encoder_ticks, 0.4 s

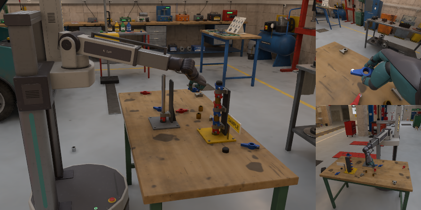R joints 22 80 145 46 -65 -37, 712 -103 141, -7 49 -87, 99 16 1, 25, tips 15 28 121, 24 67 123, 6 68 123, -8 28 65, -17 31 57. Torso joints 677. Base. Camera 126 -1647 637, 22 91 -34, 97 -23 0
2300,2956,145,2575,1313,1630,25,15,28,121,24,67,123,6,68,123,-8,28,65,-17,31,57,677,0,0,2048

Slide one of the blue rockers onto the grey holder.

2411,3007,98,2552,1286,1680,10,18,48,114,22,54,120,6,61,120,-8,29,63,-16,31,57,677,0,0,2048
